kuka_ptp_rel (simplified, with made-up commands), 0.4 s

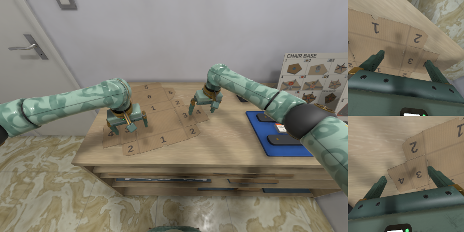R joints 80 21 -74 64 104 -99 57, 615 -137 100, 6 13 -99, -24 96 11, 110. L joints 82 41 -83 108 102 -108 119, 495 180 123, 14 4 -99, -32 95 -1, 110. Torso joints 290. Base. Head 0 48. Camera 165 0 564, 67 0 -74, 0 -100 0

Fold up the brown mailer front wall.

R: PTP_REL {A1 3.56, A2 -6.96, A3 -3.17, A4 -3.62, A5 -2.85, A6 -1.18, A7 1.21}
L: PTP_REL {A1 0.02, A2 -0.03, A3 0.01, A4 -0.07, A5 0.03, A6 -0.01, A7 -0.04}
